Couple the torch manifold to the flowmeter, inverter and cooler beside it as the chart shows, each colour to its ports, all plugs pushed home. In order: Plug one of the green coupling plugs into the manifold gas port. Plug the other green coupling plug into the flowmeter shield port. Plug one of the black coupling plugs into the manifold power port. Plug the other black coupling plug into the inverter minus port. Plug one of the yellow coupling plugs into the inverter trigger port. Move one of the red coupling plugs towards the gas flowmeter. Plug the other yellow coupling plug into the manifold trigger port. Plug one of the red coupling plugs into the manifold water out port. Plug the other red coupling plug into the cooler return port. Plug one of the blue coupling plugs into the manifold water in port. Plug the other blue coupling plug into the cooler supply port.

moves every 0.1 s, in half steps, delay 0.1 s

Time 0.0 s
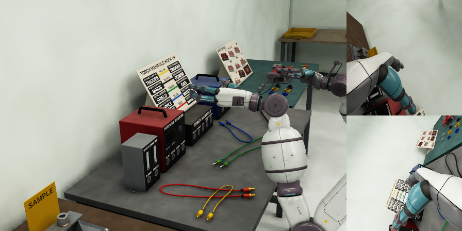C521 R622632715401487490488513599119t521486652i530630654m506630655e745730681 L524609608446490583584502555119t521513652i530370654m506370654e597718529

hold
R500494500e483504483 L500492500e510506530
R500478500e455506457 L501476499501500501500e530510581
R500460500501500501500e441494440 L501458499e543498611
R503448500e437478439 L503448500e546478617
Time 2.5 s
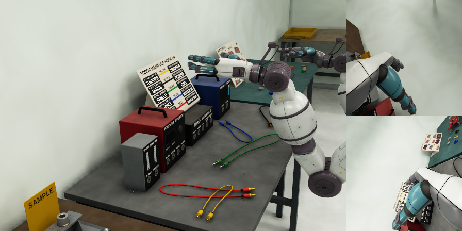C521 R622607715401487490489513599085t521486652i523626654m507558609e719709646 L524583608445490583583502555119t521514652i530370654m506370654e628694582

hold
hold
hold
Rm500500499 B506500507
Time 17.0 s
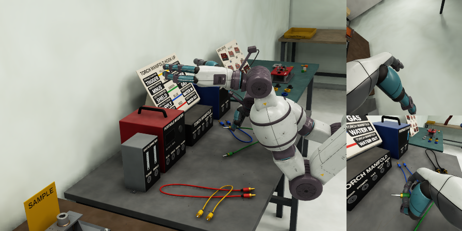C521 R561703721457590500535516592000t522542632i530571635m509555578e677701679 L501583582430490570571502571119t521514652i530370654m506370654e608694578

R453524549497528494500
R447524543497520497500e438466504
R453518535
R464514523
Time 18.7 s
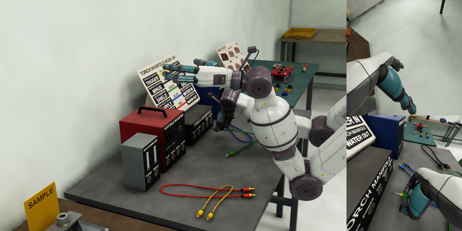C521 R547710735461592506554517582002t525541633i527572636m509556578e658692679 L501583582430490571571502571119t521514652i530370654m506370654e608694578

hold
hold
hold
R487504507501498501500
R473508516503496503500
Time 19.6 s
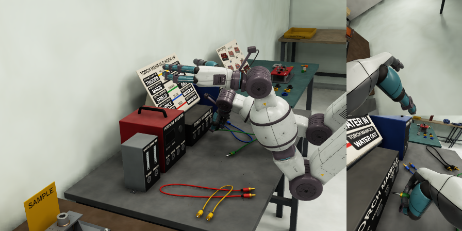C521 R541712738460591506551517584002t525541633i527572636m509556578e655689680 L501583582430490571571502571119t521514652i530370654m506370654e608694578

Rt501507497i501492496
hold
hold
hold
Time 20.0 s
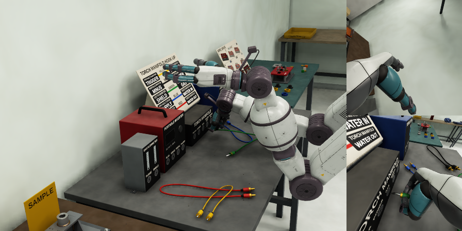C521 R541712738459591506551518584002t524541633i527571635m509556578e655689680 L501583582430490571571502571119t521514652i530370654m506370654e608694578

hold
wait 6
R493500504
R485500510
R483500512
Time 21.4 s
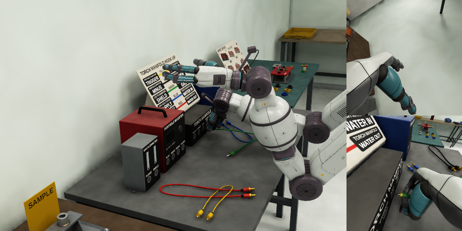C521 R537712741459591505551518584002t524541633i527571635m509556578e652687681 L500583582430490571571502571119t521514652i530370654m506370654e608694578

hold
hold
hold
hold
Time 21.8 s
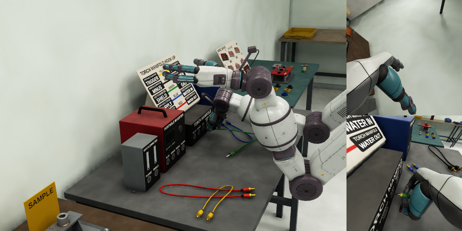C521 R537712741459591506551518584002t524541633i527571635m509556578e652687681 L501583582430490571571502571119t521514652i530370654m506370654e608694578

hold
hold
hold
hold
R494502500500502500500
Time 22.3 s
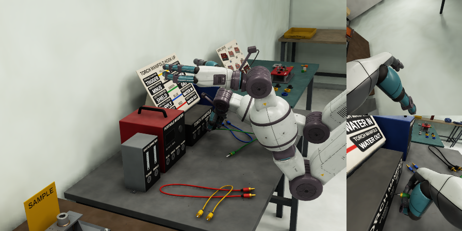C521 R537712741459591506551518584002t524541633i527571635m509556578e652687681 L501583582430490571571502571119t521514652i530370654m506370654e608694578

R489502503501504499500
R487500504501504499500
R489502503499504499500
R489502503t502508497i502491495
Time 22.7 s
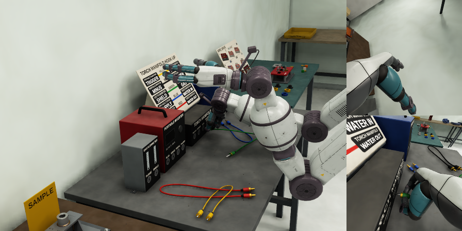C521 R535712741460591507553517583002t524541633i527572635m509556578e649685681 L501583582430490571571502571119t521514652i530370654m506370654e608694578

R487500504500502500500t502510496i502489494
R486500506t502512495i502488493
R486500506t502513495i502487493
R486500506t503515494i503485492e490488510
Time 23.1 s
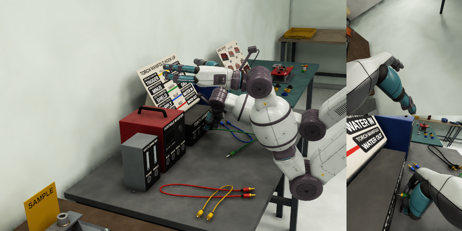C521 R533712742460591507554517582002t523542632i527571635m509556578e647684681 L501583582430490571571502571119t521514652i530370654m506370654e608694578

R483500506t504516493i503484490
R482500507
R479500507
R479498507t506515494i495484490
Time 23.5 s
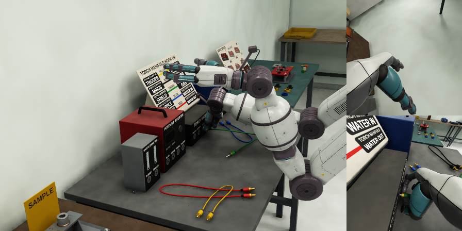C521 R532712743460591508555517582000t521543632i536570635m509556578e646682682 L501583582430490571571502571119t521514652i530370654m506370654e608694578

R476498510t506515493i494486492
R480500509
hold
hold
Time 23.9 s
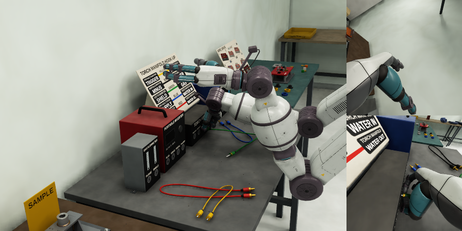C521 R531712744460591508555517581000t523543632i533571635m509556578e644681682 L501583582430490571571502571119t521514652i530370654m506370654e608693578

hold
R492500503
R496500501
hold
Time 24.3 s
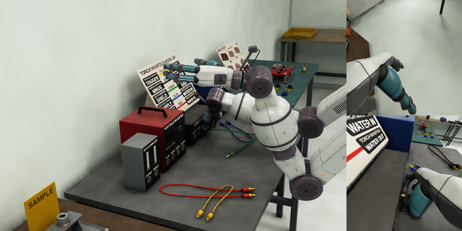C521 R531712744460591508556518581000t523543632i534571635m509556578e644681682 L501583582430490571571502571119t521514652i530370654m506370654e608693578

R489500503
R485500505
R482500507
R480500509
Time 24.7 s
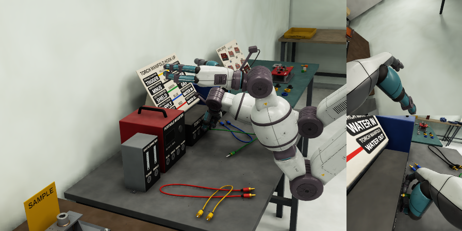C521 R531712744460591508556517581000t523543632i534570635m509556578e644680682 L501583582430490571571502571119t521514652i530370654m506370654e608694578

R476500510
R473500510
R471500513
hold
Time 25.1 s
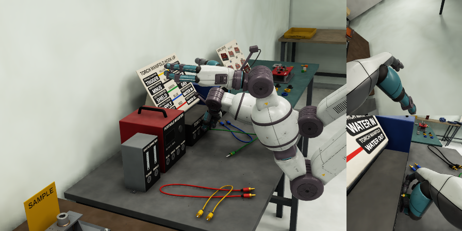C521 R531712744460591508556517581001t522542632i534570635m509556578e644680682 L502582582430490571571502571119t521514652i530370654m506370654e608694578

hold
hold
R487500504t502508497i497491495
R500500500t501500500i500499500
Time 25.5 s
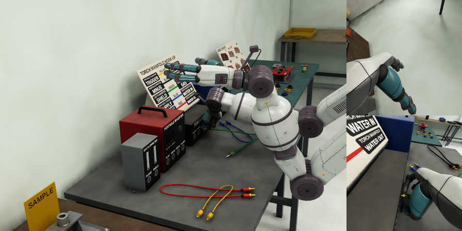C521 R531712744460591508556517581001t522543632i533571635m509556578e644681681 L502582582430490571571502571119t521514652i530370654m506370654e608693578

R504502499t500499500i501500500
Rt501499500i502501500
Rt500499500
R499498499t500499500i500502500m500500501
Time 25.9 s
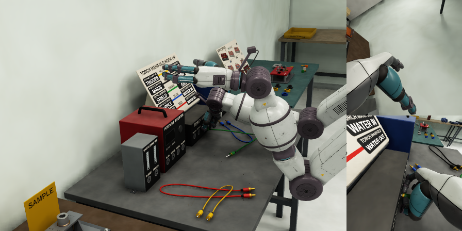C521 R531712743460591507554517582003t523541632i534572636m509556578e645682682 L501583582430490571571502571119t521514652i530370654m506370654e608694578

R503488500t500494500i498507499m500499505
R511474500t501492501i495511499m500500507
R527460492503500506500t501494501i494509500m500500507
R542454482506502511500t502499501i495504501m500500507e544534501
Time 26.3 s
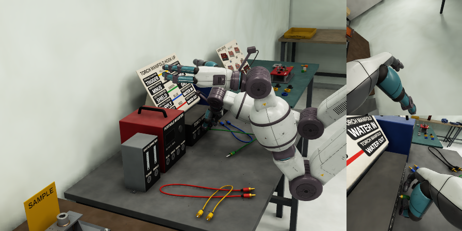C521 R534707743458591508554517583015t523534633i530582635m509556585e648683682 L500583582430490571571502571119t521514652i530370654m506370654e608694578

R556456471510504515500t501501500i497500500m500499506e561548495
R563462463512504517500i498499500m500499505e569552486
R560474463509504514500m500499503
R549482469507502510500
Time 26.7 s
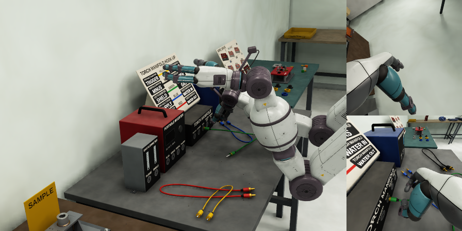C521 R545699737450585515554517582013t524535633i526582635m509555591e658692680 L501583582430490571571502571119t521514652i530370654m506370654e608694578

R528492482
R508498494501500501500m500500501
hold
hold
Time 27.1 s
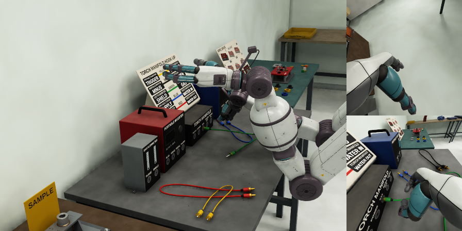C521 R550697734446583518554517583013t524535633i526582635m509554593e665696678 L501583582430490571571502571119t521514652i530370654m506370654e608694578

hold
hold
R485506510
R466514520499498499500
R455520526
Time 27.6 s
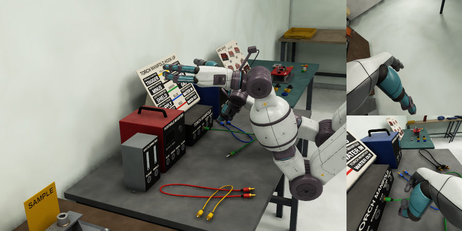C521 R547698736447583517554517583013t524535633i526582635m509554593e663695679 L501583582430490571571502571119t521514652i530370654m506370654e608694578

R450524529499496499500e469476515
R450532526499496499500e472472526
R454536525499496499500e482468541
R464538518e491472544
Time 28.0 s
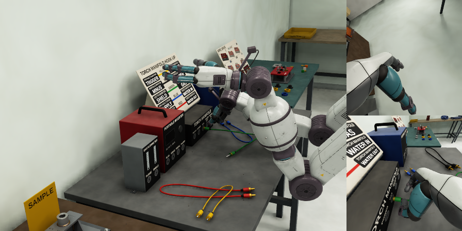C521 R538703741448584515552517584013t524535633i526582635m509554593e658690682 L500583582430490570571502571119t521514652i530370654m506370654e608694578

R476534513500498500500e498480537
R486530503e502490518
R492520500
R496510499
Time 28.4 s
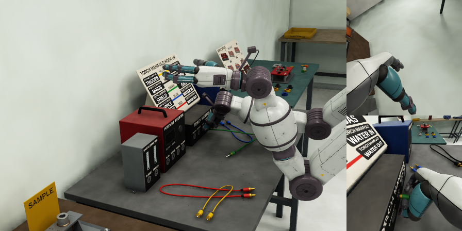C521 R532711743448584514551517584013t524535633i526582635m509554593e656686689 L501583582430490571571502571119t521514652i530370654m506370654e608694578

hold
Rm499500501
hold
R499506499
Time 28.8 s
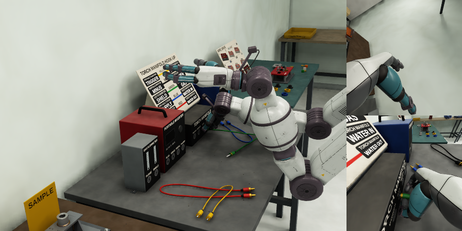C521 R532712743448584514551517584013t524535633i526582635m509554592e656685689 L501583582430490571571502571119t521514652i530370654m506370654e608694578

Rt500501500i500498500
Rt500504500i500495500
hold
Ri500495500
Rt500502500i501495500
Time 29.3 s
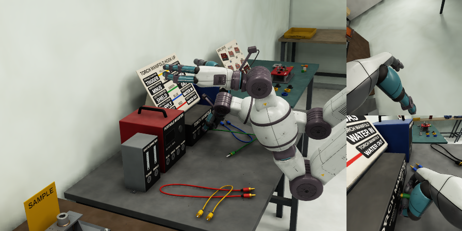C521 R532712743448584514551517584008t524538633i526578635m508554592e656686689 L501583582430490571571502571119t521514652i530370654m506370654e608694578

Ri501495500
Rt500502500i501495500
Rt500497500i500495500
Rt500502499i500497498m500500501
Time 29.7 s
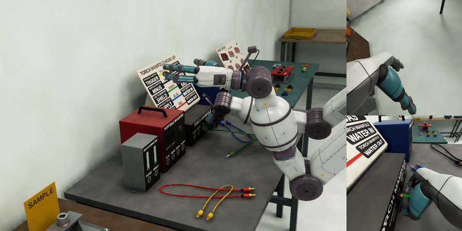C521 R532712743448584514551517584003t524539633i527573636m508554592e656686689 L501583582430490571571502571119t521514652i530370654m506370654e608694578

Rt501510496i502491495m501500498
Rt502517493i503486491m501500496
Rt502517492i503484491
Rm500500496
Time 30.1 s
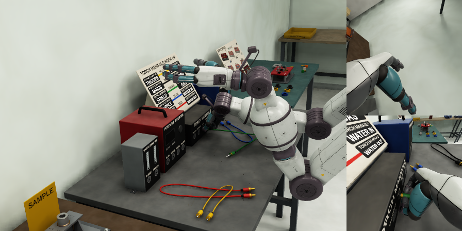C521 R531712743448584514551517584001t525542632i528571634m509554588e656686689 L501583582430490571571502571119t521514652i530370654m506370654e608694578

Rt502516493m500500496
Rm500500496
Rm500500496
hold
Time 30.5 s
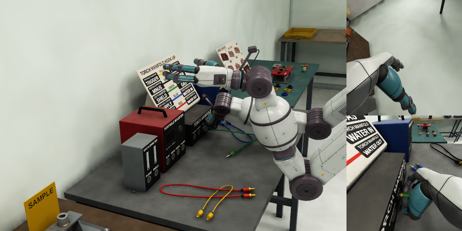C521 R532712743448584514551517584001t525542632i531571635m509555584e656686688 L501583582430490571571502571119t521514652i530370654m506370654e608694578

Rm500500496
hold
hold
R493502502m500501498
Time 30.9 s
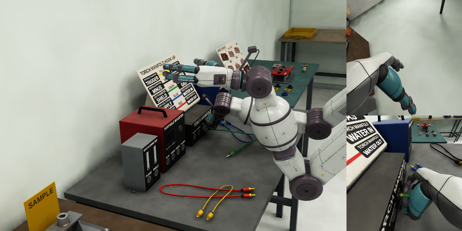C521 R532712743448584514551517584001t525542632i531571635m509555580e656686688 L501583582430490571571502571119t521514652i530370654m506370654e608694578

R489502503500500500500
R485500505
R482502507500500500500
R480502506
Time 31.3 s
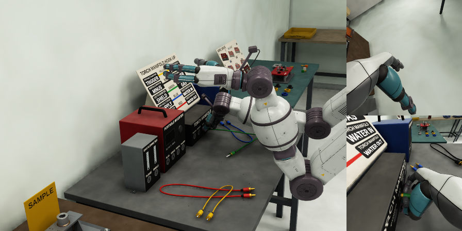C521 R531712744448584514552518584001t522542632i531571635m509556578e654685688 L501583582430490571571502571119t521514652i530370654m506370654e608693578

R482502507
hold
R486502506
hold
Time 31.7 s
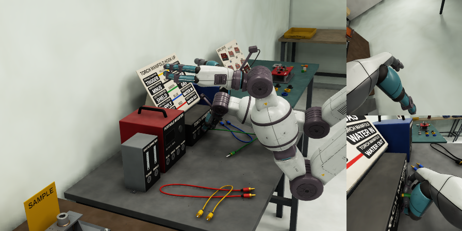C521 R530712744448584515552518583000t522542631i531571635m509556578e653684688 L501583582430490571571502571119t521514652i530370654m506370654e608694578

hold
R493502502t503511495i499487493
R501500499t501504499i499496498
Rt500499500i501500500
R501502499i502500500
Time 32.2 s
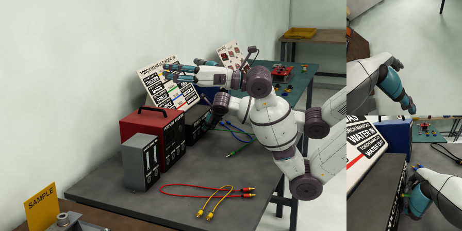C521 R530712744448584515552518584001t522542632i529572635m509556578e654685688 L501583582430490571571502571119t521514652i530370654m506370654e608693578

Rt501499500i501500500
R501500499t500499500i500501500
R504488499t500497500i501503500
R513474498t500493500i499509499m500499504
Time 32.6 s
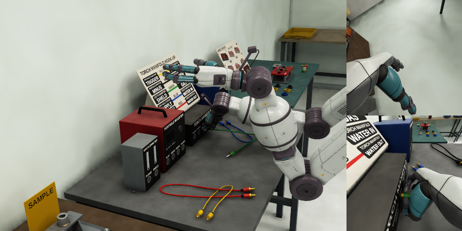C521 R530712744448584514552518584004t522540632i530574636m509556578e654685688 L501583582430490571571502571119t521514652i530370654m506370654e608694578

R527460492500502500500t501494501i497509500m500499507
R541454484501502501500t502497501i498506500m500501509e530514509
R555456472i497501500m500500508e543524508
R563462466501500501500m500500507e550528503
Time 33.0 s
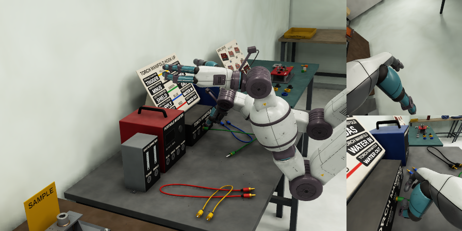C521 R537703741447584516552517583014t523534633i528582635m509555586e658687689 L501583582430490571571502571119t521514652i530370654m506370654e608694578

R560472466501500501500i498499500
R548480471501500501500i499500500m500500503
R528492482
hold
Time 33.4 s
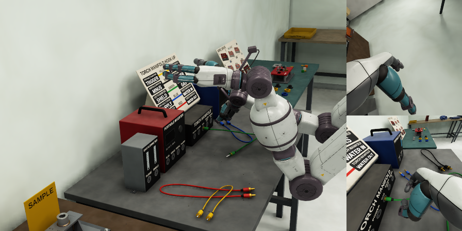C521 R549697735446583517552517584013t524535633i526582635m509555592e668692689 L501583582430490571571502571119t521514652i530370654m506370654e608694578

hold
hold
hold
hold
B500501500
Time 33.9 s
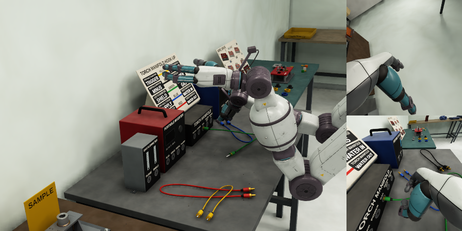C521 R549697735446583516552517584013t524535633i526582635m509555593e669693689 L501583582430490571571502571119t521514652i530370654m506370654e608694578

B500503501
B500507503
B499511505
B499514507
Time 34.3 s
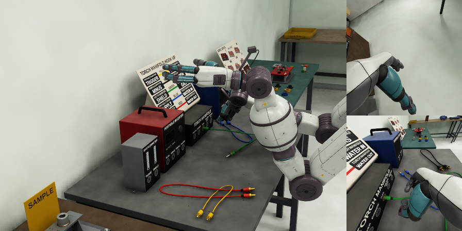C521 R548697733446583516552517584013t524535633i526582635m509555593e668693687 L500583581430490570570502571119t521514652i530370654m506370654e607694576

B499517509
B499521510
B498524511
B498527512
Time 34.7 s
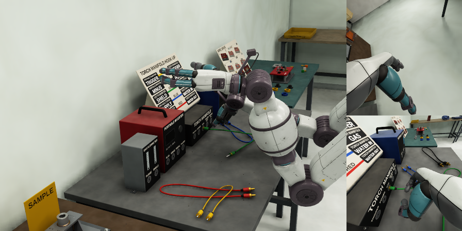C521 R540697721446583514549517585013t524535633i526582635m509555593e660693677 L497583567427490568568502573119t521514652i530370654m506370654e604694564

R500498497 B498529514
B498531515
B498533516
B498535516
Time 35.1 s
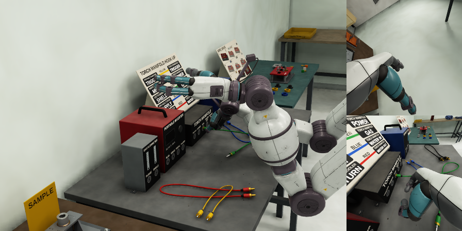C521 R530697701445583512546517587013t524535633i526582635m509555593e651693663 L493583546425490565565502576119t521514652i530370654m506370654e599694547

B498537517
B497538518
B497538518
B497538518
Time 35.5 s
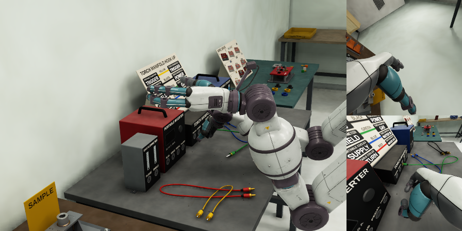C521 R519697681445583510542517589013t524535633i526582635m509555593e643693650 L489583523422490561562502579119t521514652i530370654m506370654e596694532

B497539518
B497539518
B498538518
B498537518
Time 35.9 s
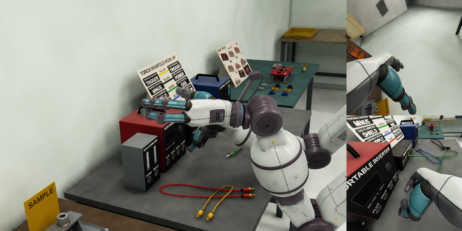C521 R508697655444583507537517591013t524535633i526582635m509555593e633693631 L487583496419490557557502582119t521514652i530370654m506370654e593694511

B498535517
B497534516
B497532515
B498530514
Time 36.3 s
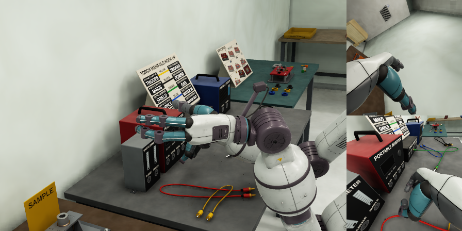C521 R497697628444583504531517593013t524535633i526582635m509555593e623693609 L485583468415490552552502585119t521514652i530370654m506370654e591694487

B499527513
B499525512
B499522511
B499519509
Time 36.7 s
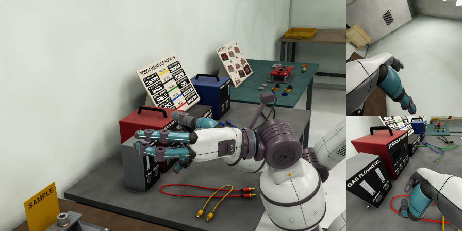C521 R492697611444583502528517595013t524535633i526582635m509555593e619693599 L485583451414490549549502587119t521514652i530370654m506370654e590694476

B499515507
B499512505
B499508504
B500505502
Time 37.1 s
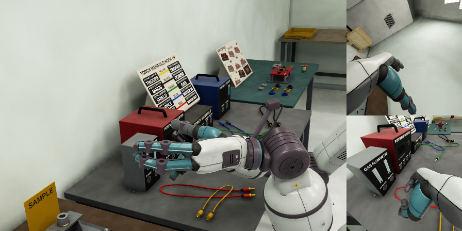C521 R488697599444583500526517595013t524535633i526582635m509555593e616693590 L486583439412490547547502588119t521514652i530370654m506370654e590694466

hold
hold
hold
hold
